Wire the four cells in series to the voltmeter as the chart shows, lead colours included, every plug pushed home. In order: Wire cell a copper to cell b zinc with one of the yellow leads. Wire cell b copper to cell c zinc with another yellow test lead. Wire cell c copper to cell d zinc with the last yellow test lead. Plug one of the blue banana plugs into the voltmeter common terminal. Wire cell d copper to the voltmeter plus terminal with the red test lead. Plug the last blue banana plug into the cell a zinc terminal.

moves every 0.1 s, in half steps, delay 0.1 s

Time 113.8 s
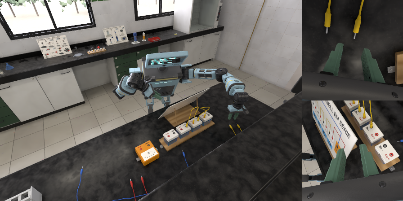C539 R507650449569571514520499402026e433661487 L650716458501600500400500493034e645660536

L499522490
L498542482500498502500
L497552477
L497552477500498500500
L500544480
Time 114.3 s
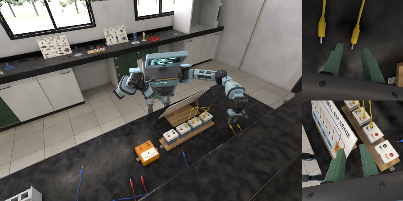C539 R507650449569571514520499402026e433661487 L650727454500600500400500492034e642665531

L502536484
L501526492
L500516496
hold
hold
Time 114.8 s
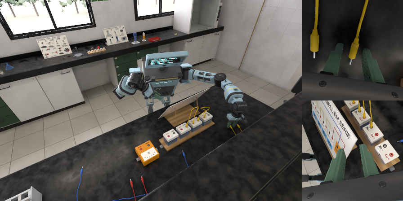C539 R507650449569571514520499402026e433661487 L650733452500600500400500491034e641668528

hold
L500500500500500500466
hold
hold
hold
hold
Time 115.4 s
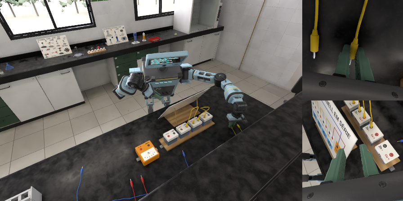C539 R507650449569571514520499402026e433661487 L650733452500600500400500491011e641668528

hold
L498480502498500502500
L498444504492502501500e513468526
L497426524488504501500e532458554
L493438558486504502500e554466587
L490464581494502501500
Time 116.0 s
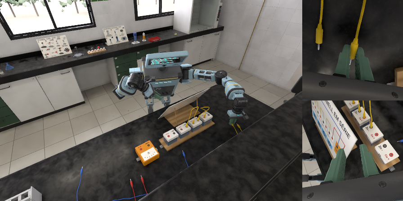C539 R507650449570571514520499402026e433661487 L649722455500600493400499493011e648661539

L489488587512498499500
L493502570520494498500e520514535
L498504536
hold
hold
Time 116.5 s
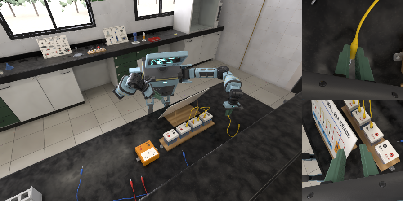C539 R507650449569571514520499402026e433661487 L648719471500600499400500491011e653663549

hold
B500501500
B498503501
B496507502
B494511503
B492515504
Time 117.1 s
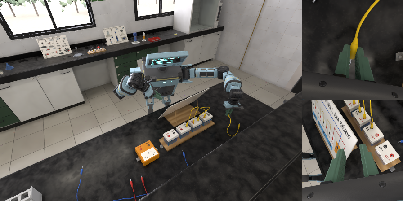C539 R510650450569571514521499402026e436661488 L650719474500600500400500491011e656662552

B490519505
B488522505
B486525506
B485528507
B484531508
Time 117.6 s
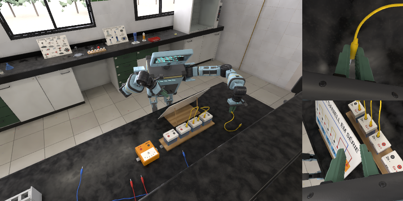C539 R524650459569571516523499403026e450661495 L664719485500600500401500489011e668663563

B482533509
B481535509
B480536510
B480537510
B479538510
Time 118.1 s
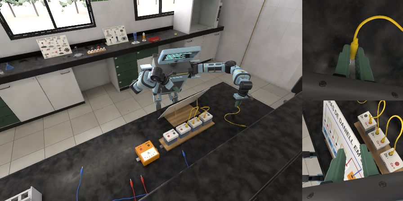C539 R546650472568571518526499404026e471661506 L686719504500600500401500485011e686663582

B479538510
B479538510
B479538510
B480537509
B481536509
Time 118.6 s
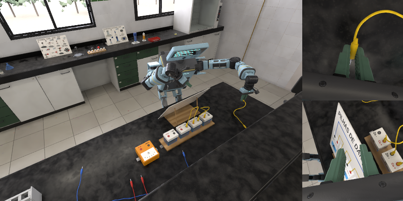C539 R570650488568571521530499405026e493661518 L707719524500600499402500481011e705663602

B482534509
B482532509
L498500500 B484529508
B485527507
B487524506
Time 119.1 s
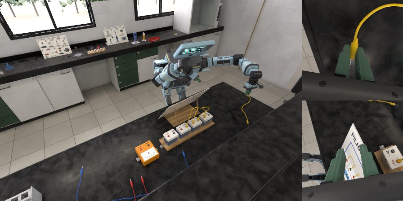C539 R587649500567571522533499405026e510661529 L723719540500600499402500478011e720663619

B489521505
B491517504
B493513504
B495509503
B497506501
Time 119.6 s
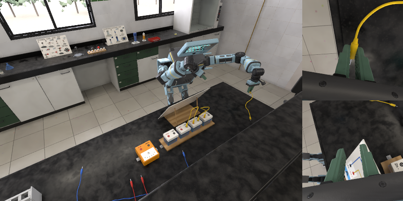C539 R598649508567571524534499406026e519661535 L733719551500600499403500477011e728663628

hold
hold
hold
hold
hold
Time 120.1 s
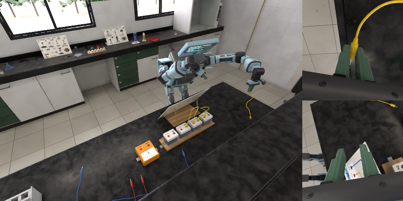C539 R598650508567571524534499406026e520661535 L734719551500600500403500477011e728663629

L482480491493518504500
L458458480483538508500
L440442475481548509500
L431436473481550509500
L419430469481550507500e492478492
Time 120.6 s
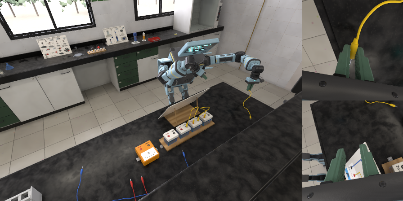C539 R598649508567571524534499406026e520661535 L722708546492599488401493509011e728661630

L408424466481550507500e486472482
L401420467482550505500e483470472
L399420468484550506500e479470465
L399420468486550505500e472466459
L398422470488548505500e467466454
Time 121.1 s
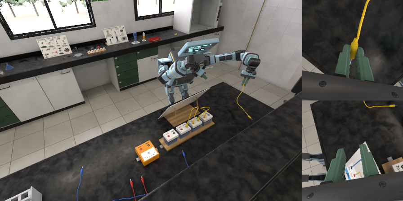C539 R598649508567571524534499406026e520661535 L699689538480596480414493551011e723653622

L396422471488548505500e462466450
L395424473489548503500e457466447
L397428474491548504500e449468443
L397428476490550506500e444470441
L400434479492552506500e438476439
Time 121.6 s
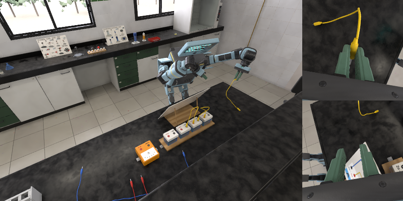C539 R598649508567571524534499406026e520661535 L671668530467593483446496584011e710644607

L405438482492554506500e433478440
L419450486493554509500e434484445
L432460490495554511500
L452472495497554512500
L469482500499550512500
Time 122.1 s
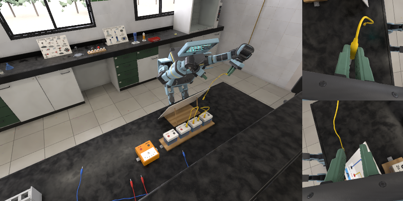C539 R598650508567571524534499406026e520661535 L649654526455589498494500600011e693640592

L485494502500532508500
hold
hold
hold
hold
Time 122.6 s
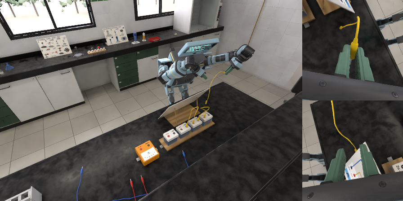C539 R598649508567571524534499406026e520661535 L646653526451587506513500599011e690641589

hold
hold
L505536520
L509572542e583536539
L514592556e592544550
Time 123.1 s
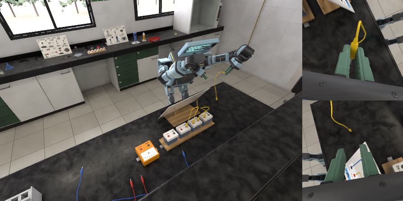C539 R598650508567571524534499406026e520661535 L646660530451587506513500599011e698645593

L515596560e583548552
L512600561e575554552
L512600561e564546553
L519594559496506493500
L530584556492512485500
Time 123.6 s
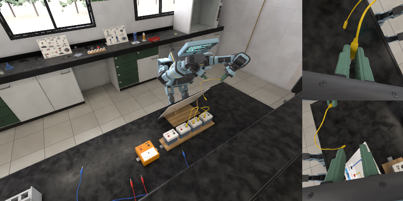C539 R598650508567571524534499406026e520661535 L650684545451587506513501599011e717657607

L548568530490522476500
L565556497487532472500
L575552477486540469500
L578552472488542470500e499506496
L576550473487542472500e499506496
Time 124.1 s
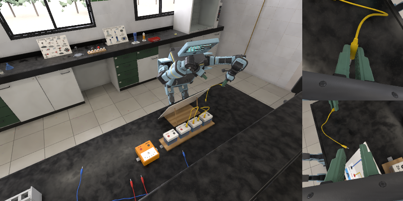C539 R598650508567571524534499406026e520661535 L665701548474596506541505591011e720662609

L567548477487542472500e501508498
L550550483487542473500e502514499
L535546487488540474500e501508498
L519528493492526483500
L505510497
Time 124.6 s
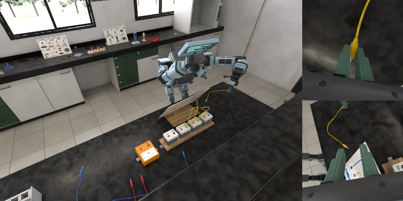C539 R598650508567571524534499406026e520661535 L679714543499600501572500569011e720664609

hold
hold
R525512521486490513508
R548528544473480524500
R563556557470476527500
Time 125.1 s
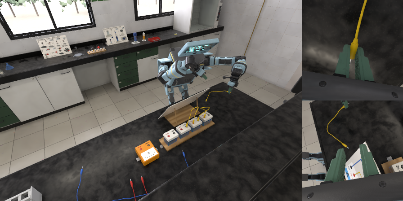C539 R603652513559578521541493409034e524660535 L679714543500600500573500568011e720664609

R561582556474478526500
R555600550477480525500e529522493
R550602545477482525500e530516496
R544606543478480527500
R541608540477478529500
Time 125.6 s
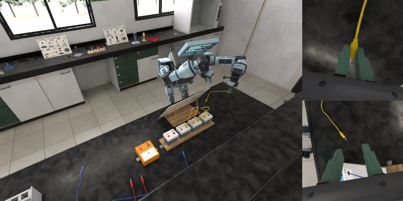C539 R617678526535593510561486422034e533665534 L680715543500600500573500568011e720665609

R536608535475476530500
R529610529474476534500
R521604522473474536500e556508507 L500502500
R514596516475472537500e551502510
R508582510478472535500e546486513
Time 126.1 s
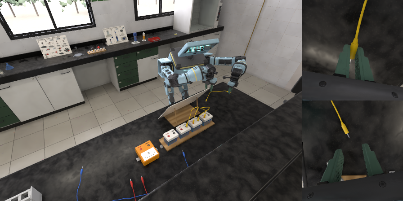C539 R624706533504600492581492442034e547669536 L680714543500600500573500568011e720664609

R501566504481476532500e540484513
R498536499486486519500
hold
hold
hold
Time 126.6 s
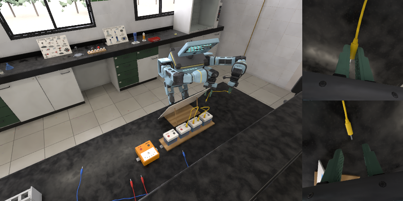C539 R624715534490598481588500452034e553667537 L680715543500600500573500568011e720664609

R501524502
R500546506
R500556508
R500554506500502500500
R500550506
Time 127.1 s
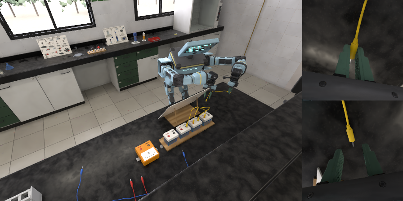C539 R624724535490598482588500452034e553673537 L680715543500600500573500568011e720664609

R502540507
R503526505
R501516502
hold
hold
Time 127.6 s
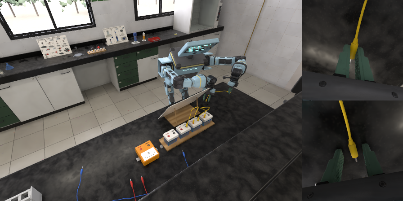C539 R624732536490598482588500452034e554677537 L680715543500600500573500568011e720664609

hold
R502500501500500500466
hold
R500500500
hold
hold
